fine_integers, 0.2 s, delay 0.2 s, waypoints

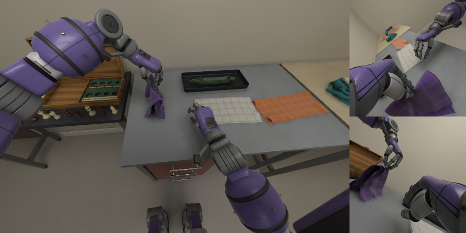R 451 -104 861, 68 20 -70, 71 7 70, 16, tips 15 32 125, 24 63 126, 6 62 125, -10 40 66. L 560 48 939, 0 0 -100, 7 100 0, 0, tips 15 -38 125, 23 -51 126, 5 -51 126, -13 -47 122. Base. Head -5 55. Camera 171 -6 1261, 57 -5 -82, -9 -100 0
45149,-10365,86149,16766,19491,9009,1588,1538,3153,12452,2376,6258,12564,641,6224,12500,-972,4031,6564,56022,4801,93880,1079,31370,46,0,1472,-3781,12493,2294,-5055,12580,490,-5108,12591,-1268,-4731,12224,0,0,0,-859,9582

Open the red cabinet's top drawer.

45220,-10327,86139,16790,19589,8912,1572,1527,3107,12498,2378,6253,12565,643,6218,12503,-974,4030,6574,54029,4973,96880,1090,31405,44,0,1875,-7080,10925,1829,-3014,11520,500,-4024,12005,-1259,-4683,12205,33,-19,0,-863,9581
